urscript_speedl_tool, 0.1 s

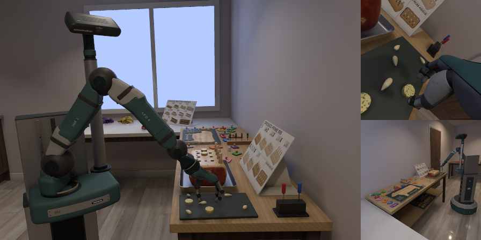R 92 490 927, 0 100 0, 100 0 3, 45, tips 15 17 124, 24 77 125, 6 77 126. Base. Camera 559, -1 19 98, 100 3 0

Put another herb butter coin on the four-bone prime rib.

speedl(in_tool([-0.002, 0.004, 0.037, 0.00, 0.00, 0.00]), a=5)
rq_move(135)
set_thumb([0.000, 0.000, 0.000])
set_index([0.000, 0.000, 0.000])
set_middle([0.000, 0.000, 0.000])
set_base([0.000, 0.000, 0.00])
